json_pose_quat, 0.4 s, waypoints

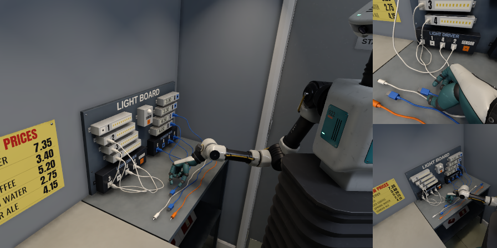R 508 -283 41, 26 53 -81, 88 -47 -2, 13, tips 15 27 124, 15 67 126, 7 43 74, -10 40 66, -22 39 60. Base. Camera 556 630 701, -8 -92 -38, -100 6 6
{"arm": {"position": [0.508, -0.283, 0.041], "rotation": [0.167, -0.816, -0.488, -0.260], "gripper": 0.013, "thumb": [0.015, 0.027, 0.124], "index": [0.015, 0.067, 0.126], "middle": [0.007, 0.043, 0.074], "ring": [-0.010, 0.040, 0.066], "little": [-0.022, 0.039, 0.060]}, "base": [0.000, 0.000, 0.000]}

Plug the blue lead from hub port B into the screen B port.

{"arm": {"position": [0.519, -0.266, 0.016], "rotation": [0.167, -0.815, -0.490, -0.260], "index": [0.014, 0.067, 0.126], "middle": [0.006, 0.043, 0.074]}}
